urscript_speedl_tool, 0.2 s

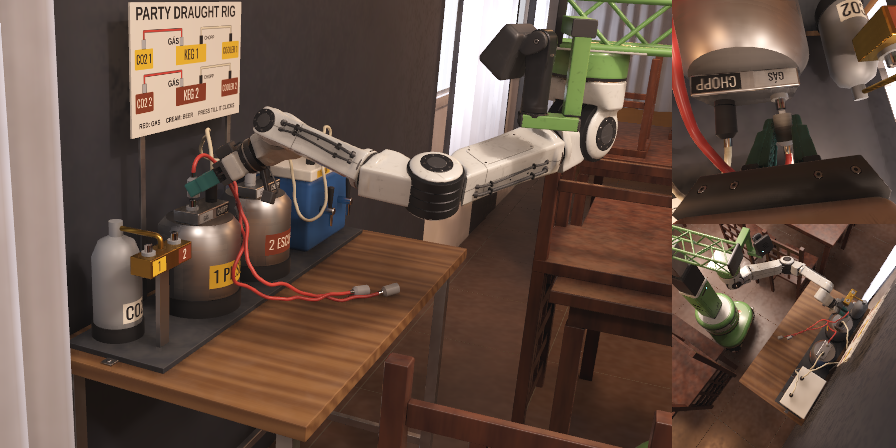R -258 417 1563, -83 54 16, -19 0 -98, 24. Camera 696, 2 29 96, 100 -6 0

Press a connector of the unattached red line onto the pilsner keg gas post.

speedl(in_tool([0.019, 0.002, 0.013, -0.02, 0.00, -0.01]), a=5)
rq_move(254)
